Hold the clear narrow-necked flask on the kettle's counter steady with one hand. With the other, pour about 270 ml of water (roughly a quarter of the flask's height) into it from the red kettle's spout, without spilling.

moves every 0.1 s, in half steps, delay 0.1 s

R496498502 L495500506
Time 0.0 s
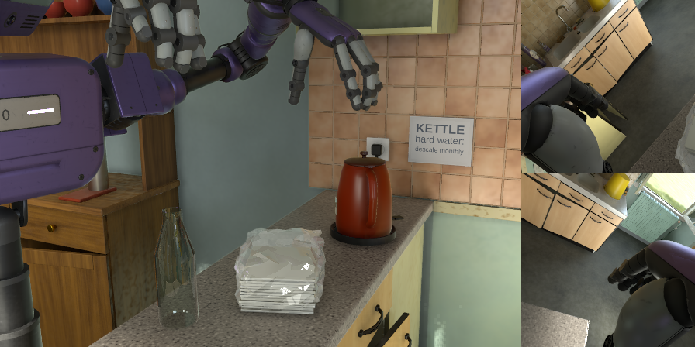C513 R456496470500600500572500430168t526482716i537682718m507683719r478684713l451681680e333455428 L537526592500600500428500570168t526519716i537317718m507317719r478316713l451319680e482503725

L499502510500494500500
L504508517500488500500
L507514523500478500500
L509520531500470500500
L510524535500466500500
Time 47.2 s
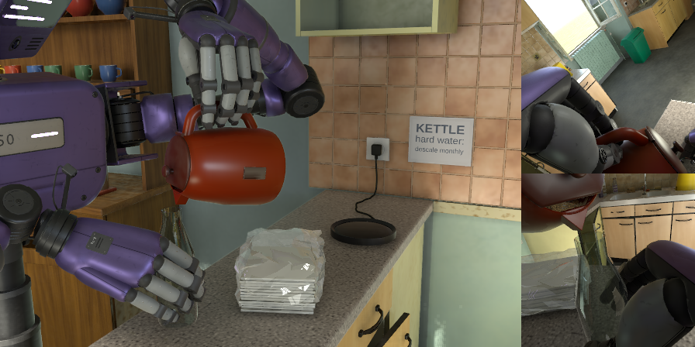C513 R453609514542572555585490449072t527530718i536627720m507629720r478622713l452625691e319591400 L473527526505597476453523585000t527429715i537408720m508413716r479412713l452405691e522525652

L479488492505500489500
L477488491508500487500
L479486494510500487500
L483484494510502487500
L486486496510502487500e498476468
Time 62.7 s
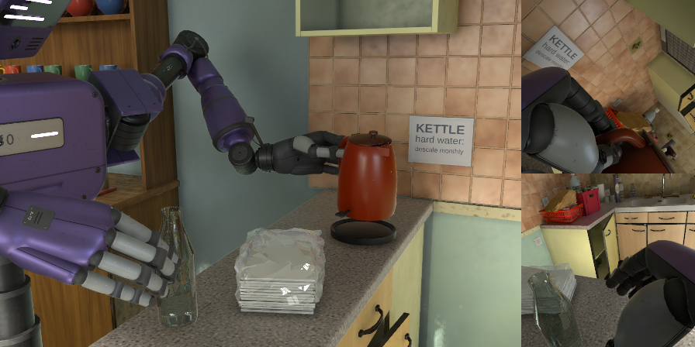C513 R437587485532572562593490464150t526494718i537670720m507670719r478671713l452668686e282563384 L559572648567500426426512434000t525427715i536407720m508413716r479415711l453403691e431499748

L489546541485482494500
L493532527487488494500
L494518517489494495500
L497506508490498497500
L498498500
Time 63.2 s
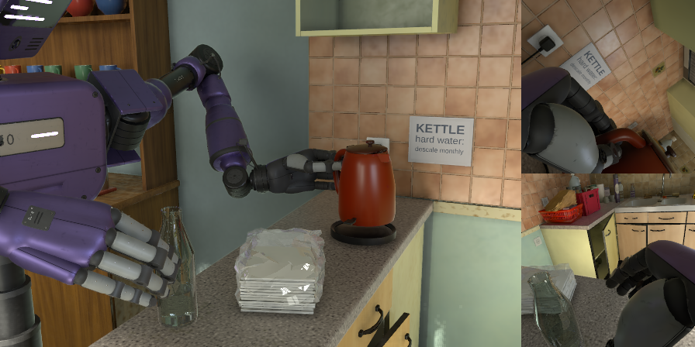C513 R437587485532572562593490464150t526494718i537670720m507670719r478671713l452668686e282563384 L557582659577491437437509423000t525427715i536407720m508412716r479415711l453403691e442511748

hold
hold
L494508499496500500500
L492520501496500502500t504474489i498520492r499498501
L492528501496500502500
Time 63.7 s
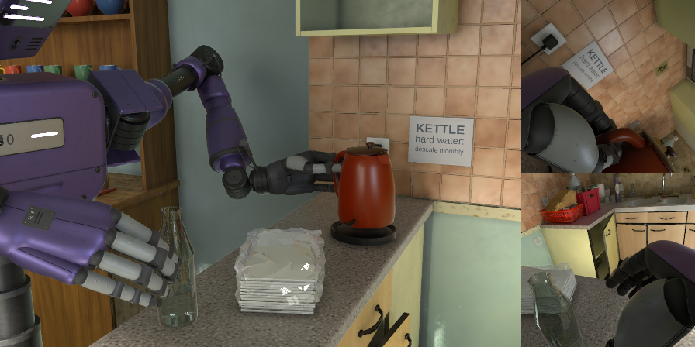C513 R437587485532572562593490464150t526494718i537670720m507670719r478671713l452668686e282563384 L557584659577492437437508423000t525427715i536407720m508412716r479415711l453403691e443511748

L496526500496500500500
L498520500496500500500
L500510500i500519493e529530495
L498502500e523526497
Le521520496
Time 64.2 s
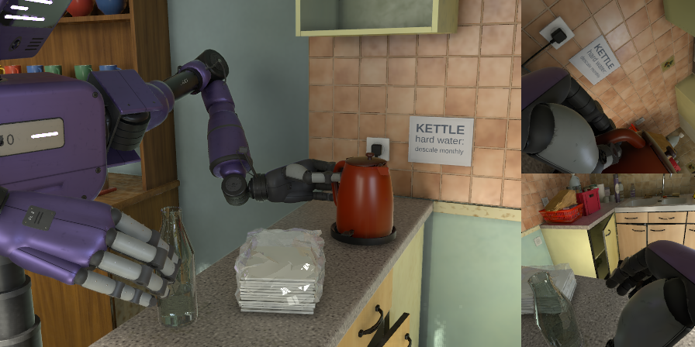C513 R437587485532572562593490464150t526494718i537670720m507670719r478671713l452668686e282563384 L557591658577493437437507423000t525427715i536407720m508412716r479414711l452403691e447515747

L498498502498500500500
hold
L496500502t503480493i499515495r500499501l501503499
L498502502t501493498i500505499m500501500r500500501l500501500
L498502502t500501500i500499500m500499500r500499500l500499500
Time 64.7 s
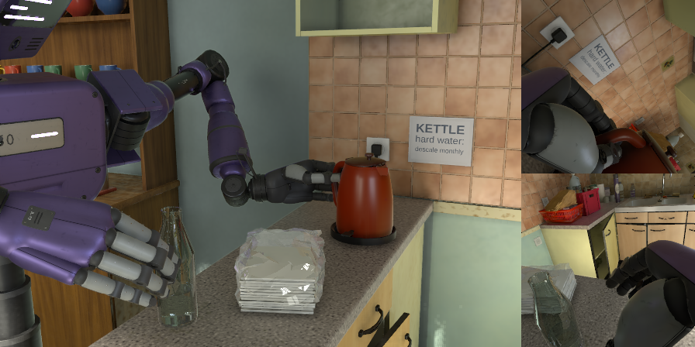C513 R437587485532572562593490464150t526494718i537670720m507670719r478671713l452668686e282563384 L556591658577493437437507423000t526427715i536406720m508412716r479414711l453402691e448515747

Lt500502500i500499499m500498500r500498499l500498500
L500502502t499503500i500497500m500496500r500496499l500497500
Lt499504500i500497500m500495500r500495500l500496500
Lt499517502i500485499m500484502r500488500l499486500
Lt500532502i500481500m500483501r500481500l499485500
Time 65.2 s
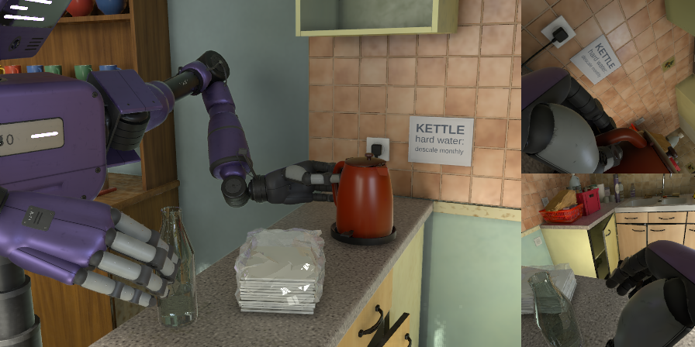C513 R437587485532572562593490464150t526494718i537670720m507670719r478671713l452668686e282563384 L556591658577492437437506422001t526431715i536402721m508407716r479409711l453398691e448516747

Lt500542502i500480500m500478502r500475501l498477500
Lt500541500i500481500m500481502r499472502l500479500
Lt500530499m499481502r500483501
Lt500499500i500493499r500490501
Lt500483501
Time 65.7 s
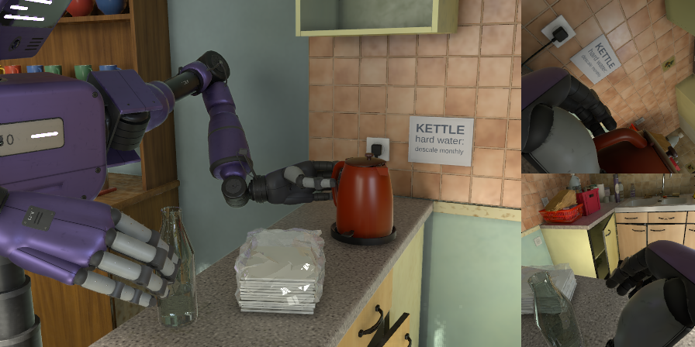C513 R437587485532572562593490464150t526494718i537670720m507670719r478671713l452668686e282563384 L557592658577492437437506422086t526486716i536372720m507374719r478374713l452367691e449516747

Lt500481501
L496498504r500499500
L486496513
L475494523
L464490536t500499500
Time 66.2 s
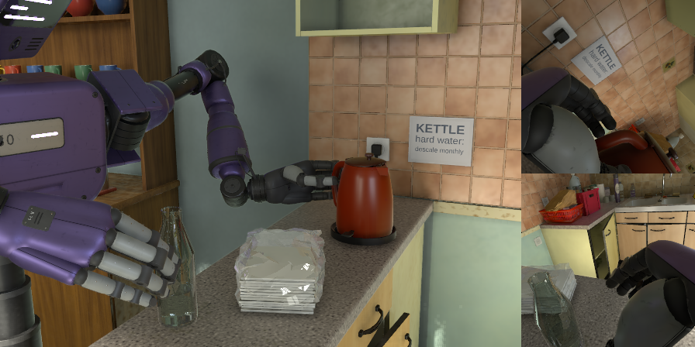C513 R437587485532572562593490464150t526494718i537670720m507670719r478671713l452668686e282563384 L555591660577492437437506422068t526465717i536372719m507371719r478371713l452367691e448515747

L455488545
L450486551
L450486551e465474504
R498498502500500500500 L452486549
L452488547
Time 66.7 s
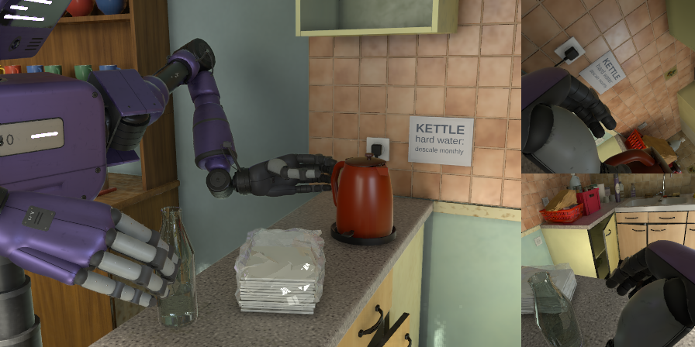C513 R437587485532572562593490464150t526494718i537670720m507670719r478671713l452668686e282563384 L542588672577493437437506422067t526465717i536372719m507371719r478371713l452367691e436505749

L461490538
L473492529
L486496517
hold
hold
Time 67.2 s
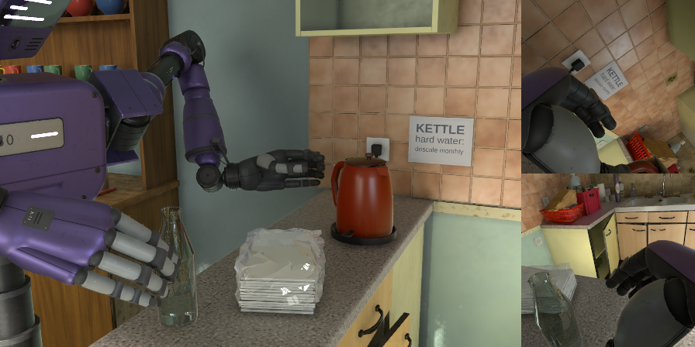C513 R436587485532572562593490464150t526494718i537670720m507670719r478671713l452668686e282563384 L535586679577493437437506422067t526465717i536372719m507371719r478371713l452367691e428498748

hold
hold
hold
hold
hold
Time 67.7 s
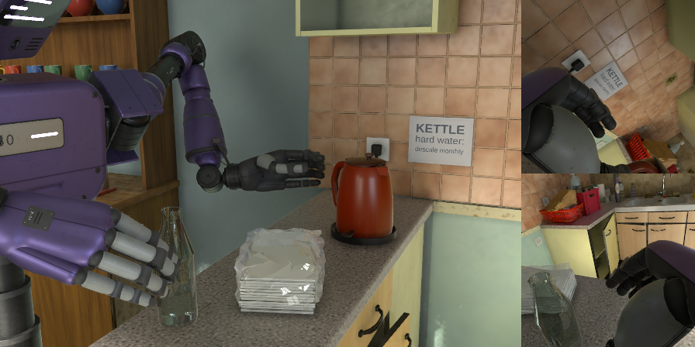C513 R437587485532572562593490464150t526494718i537670720m507670719r478671713l452668686e282563384 L535586679577492437437506422067t526465717i536372719m507371719r478371713l452367691e428498748

hold
hold
hold
hold
hold
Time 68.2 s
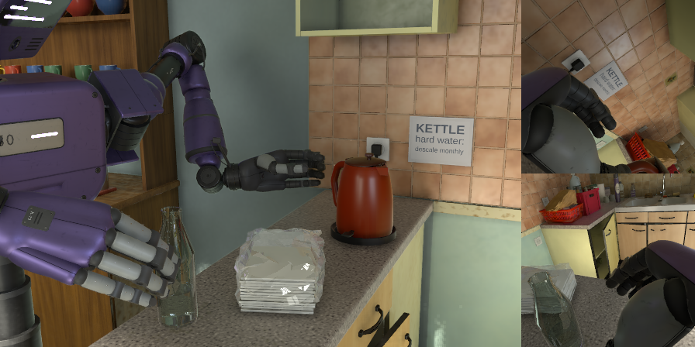C513 R437587485532572562593490464150t526494718i537670720m507670719r478671713l452668686e282563384 L535586679577492437437506422067t526465717i536372719m507371719r478371713l452367691e428498748

hold
L500500502
hold
hold
L498498502
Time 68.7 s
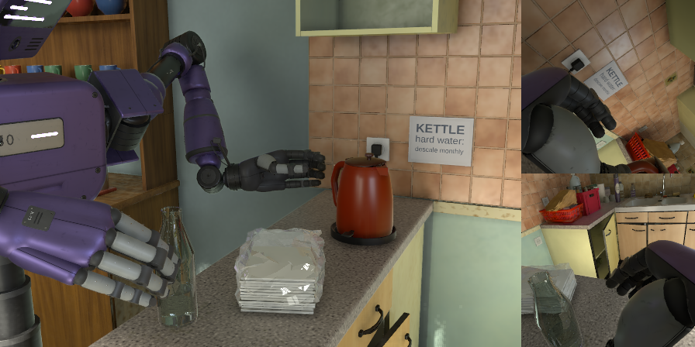C513 R437587485532572562593490464150t526494718i537670720m507670719r478671713l452668686e282563384 L535586679577492437437506422067t526465717i536372719m507371719r478371713l452367691e429498748

hold
hold
hold
hold
hold
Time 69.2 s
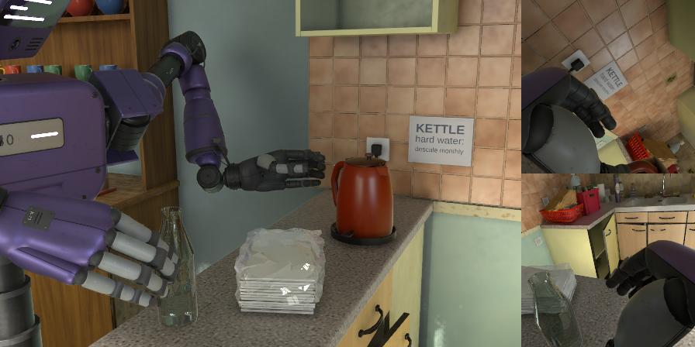C513 R437587485532572562593490464150t526494718i537670720m507670719r478671713l452668686e282563384 L535586679577492437437506422067t526465717i536372719m507371719r478371713l452367691e429498748

done
